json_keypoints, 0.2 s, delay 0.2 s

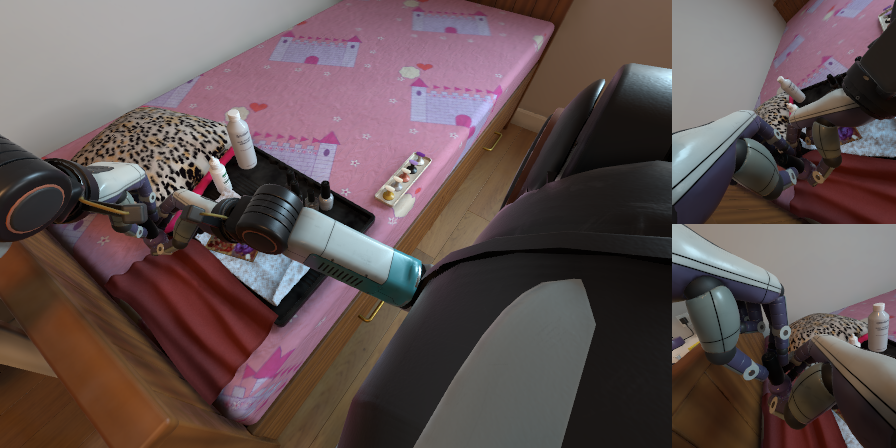R 515 -108 190, 41 73 -54, 88 -47 4, 23, tips 15 27 121, 24 65 123, 6 66 122, -8 28 65, -17 31 57. L 513 -109 236, 10 7 -99, -64 76 -1, 11, tips 15 -32 122, 24 -60 122, 5 -57 122, -8 -29 64, -17 -31 57. Camera 117 -58 614, 36 -47 -81, -79 -61 0
{"right": {"points": [465.4, -196.3, 255.0, 495.9, -98.2, 189.3, 534.3, -118.5, 191.2], "thumb": [15.5, 27.1, 121.5], "index": [24.2, 65.3, 122.9], "middle": [5.8, 65.6, 122.4], "ring": [-7.8, 28.3, 64.6], "little": [-17.1, 31.1, 56.6]}, "left": {"points": [501.8, -117.3, 355.4, 503.5, -96.7, 236.2, 523.5, -120.4, 236.4], "thumb": [14.7, -32.4, 121.9], "index": [23.8, -60.0, 122.3], "middle": [4.5, -56.8, 122.2], "ring": [-7.6, -29.1, 64.2], "little": [-17.0, -31.2, 56.5]}}

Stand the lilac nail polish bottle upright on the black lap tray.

{"right": {"points": [465.0, -196.4, 255.4, 502.3, -101.8, 190.1, 527.4, -115.1, 191.4], "thumb": [18.3, 52.0, 111.9], "index": [22.2, 50.9, 119.3], "middle": [5.4, 53.8, 117.8], "ring": [-7.9, 28.3, 63.4], "little": [-16.5, 30.8, 57.6]}, "left": {"points": [503.7, -120.1, 355.4, 504.8, -106.1, 235.8, 524.0, -111.7, 237.0], "thumb": [16.6, -52.4, 113.9], "index": [21.9, -51.0, 119.4], "middle": [5.6, -45.4, 116.8], "ring": [-7.8, -29.3, 63.1], "little": [-16.4, -31.0, 57.6]}}
